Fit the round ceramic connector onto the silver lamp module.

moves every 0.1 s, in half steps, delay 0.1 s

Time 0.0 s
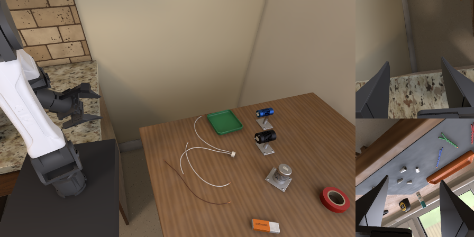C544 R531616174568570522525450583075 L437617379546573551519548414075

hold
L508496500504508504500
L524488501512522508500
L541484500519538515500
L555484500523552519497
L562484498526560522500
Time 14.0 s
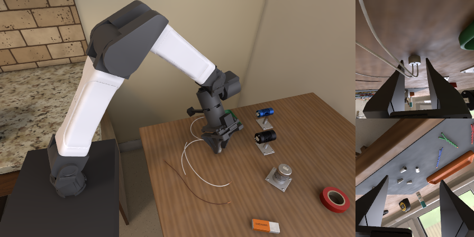C544 R531616174568570522525450583075 L537633346541577451578498562032

hold
hold
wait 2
L508474497
L514444491503498500500
L524426484503486497500
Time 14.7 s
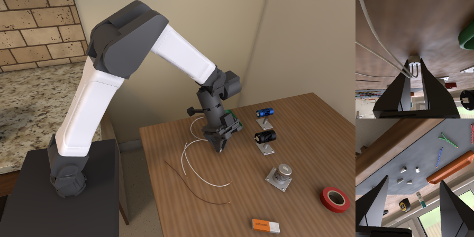C544 R531616174568570522525450583075 L538631346540577451578499562016

L532426478503472497500
L536440476503458497500
L533462477503448500500
L529478475501442501500
L531480477500442500500
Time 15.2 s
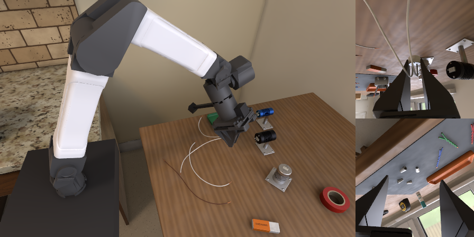C544 R531616174568570522525450583075 L545619341553578466556499583016

L531478477501442499500
L533474479503442497500
L538468478501442496500
L539466479501444496500
L533476477501444499500
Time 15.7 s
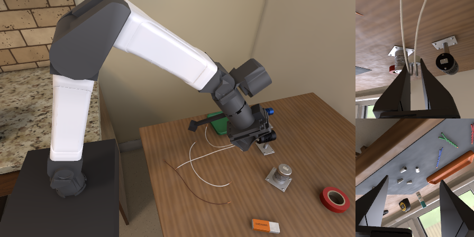C544 R531616174568570522525450583075 L552616335562578495510499600016

L532480478503442500500
L533482477503442500500
L532484478501442501500
L531490477500442503500
L526494475500444503500
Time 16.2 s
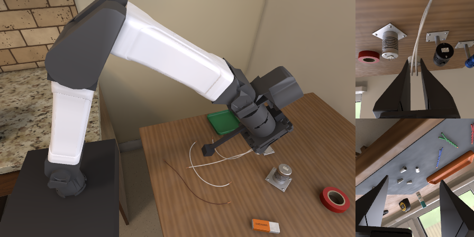C544 R531616174568570522525450583075 L559611330556579525462498592016

L525492474500444503500
L528490471501446501500
L544496459501458501500
L555508451501474501500
L547520454501488501500
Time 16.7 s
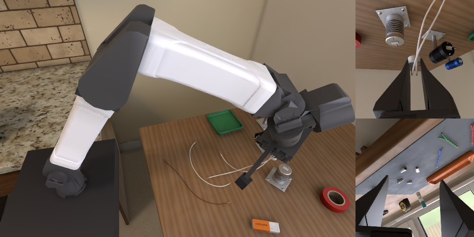C544 R531616174568570522525450583075 L568608323541579545428498569016

L530524465
L515520481
hold
hold
hold
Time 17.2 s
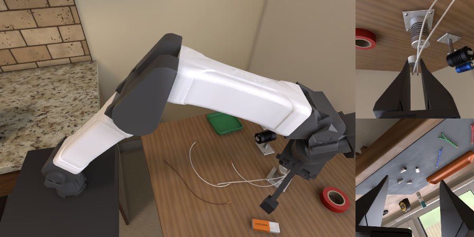C544 R531616174568570522525450583075 L573611317539579546426498567016

hold
L509508514500500500500
L516512526497502500500
L521514533497504500500
L519516538497504500500
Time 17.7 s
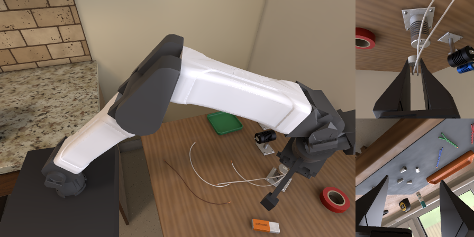C544 R531616174568570521525450583075 L575612321540580545427498568016

L511522529499502501500
L503524517
L502520507500500503500
L500518503
hold
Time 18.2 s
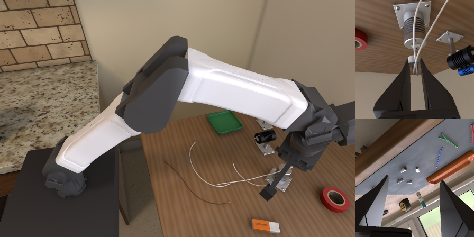C544 R531616174568570522525450583075 L576615324539580545427498568016

hold
L502506504501500501500
L503502506503498500500
L503502508504498498500
L502502510
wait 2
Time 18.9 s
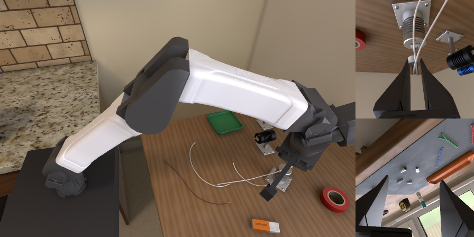C544 R531616174568570522525450583075 L576615325540579546427498568016

L499504507504500501500
L497504509
L497504509504502501500
L497504506503502503500
hold
hold
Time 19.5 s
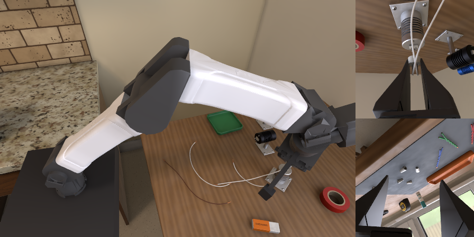C544 R531616174568570522525450583075 L576615326539579547427496569016

hold
L499508504501500501500
L497516503500500503500
L496520502499500504500
L496522502500500506500
L494526503
L494526503500500506500
L496524502
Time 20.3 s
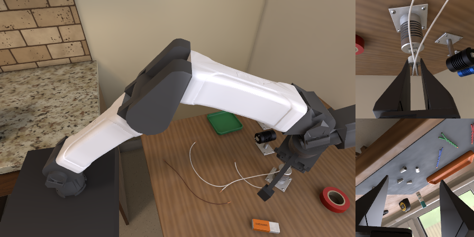C544 R531616174568570522525450583075 L576617325539580546428495569016

L496524502500500506500
L496524502
L494526503
L494528503499500507500
L494532503
L493534502500500508500
L493536502
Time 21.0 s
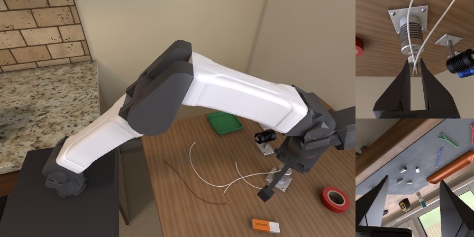C544 R531616174568570522525450583075 L576618325538580546428494569016

hold
L493538502
hold
L492540503
L484548502499500513500
L473556499498500517500
L465564497496502521500
L456572497496502527500
L449580496495502531500
L442588494495502534500
L440588493
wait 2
L430610489491502541500
L420632482487504548500
L392664474483504561500
L359696465479504577500
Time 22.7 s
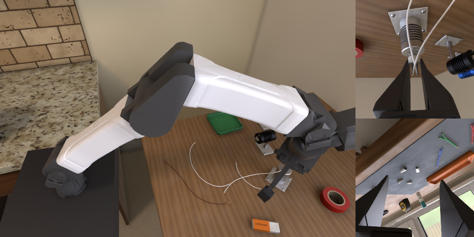C544 R531616174568570522525450583075 L575619325536581546428493569016

L324722459475504590500
L302730458471504597500
L351688468478504576500
L416628478487504546500
L460572487494504524500
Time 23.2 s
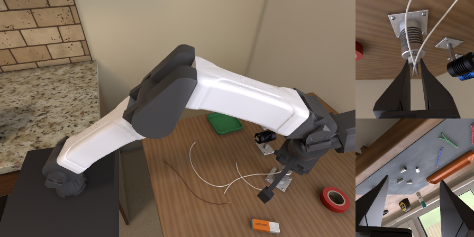C544 R531616174568570522525450583075 L576620325536581546428493569016

L490530496499502507500
L494520497499502504500
L494520497
L494522497
L496522496496502504500
hold
hold
L514482505501500493500
L531446513505498480500
L534440513505498480500
L530446512
L517470508503498489500
L504496504500500497500
L502500504500500500500
L502500504
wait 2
L500500503500500500524
hold
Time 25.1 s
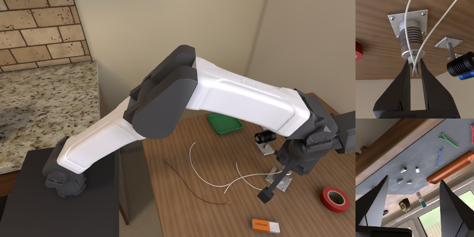C544 R531616174568570522525450583075 L576619326536580547428493569032

L502500504
hold
L500482500499500499506
L496452493500500497500
L481430476498502496506
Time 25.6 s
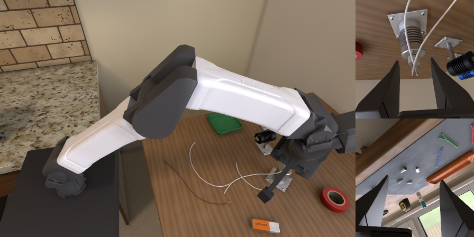C544 R531616174568570522525450583075 L575618325536581547428492569046

L465424458493506493500
L453432445488508492503
L455448446487508493500
L469466463490506496500
L484484479
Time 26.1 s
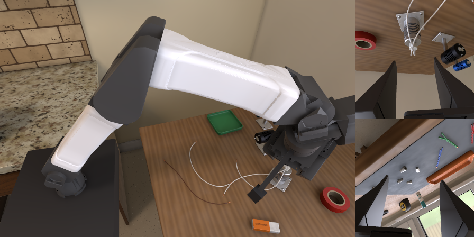C544 R531616174568570522525450583075 L567605315541582540431499572055

hold
L494496494499500499500
hold
hold
hold
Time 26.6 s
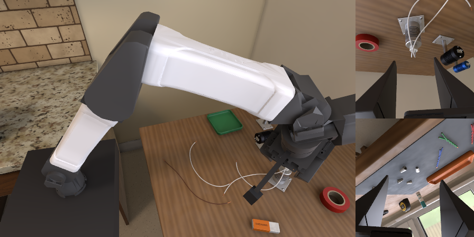C544 R531616174568570522525450583075 L565606315540583539431499573055

hold
hold
hold
hold
hold
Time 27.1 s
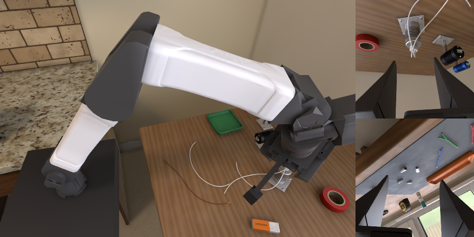C544 R531616174568570522525450583075 L565606315540583539431499573055

hold
hold
hold
hold
hold
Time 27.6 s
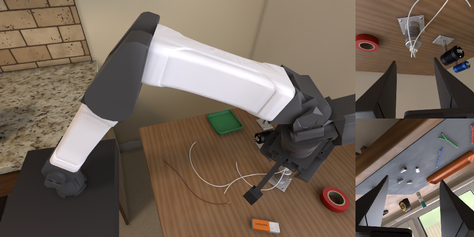C544 R531616174568570522525450583075 L565606315540583539431499573055

done
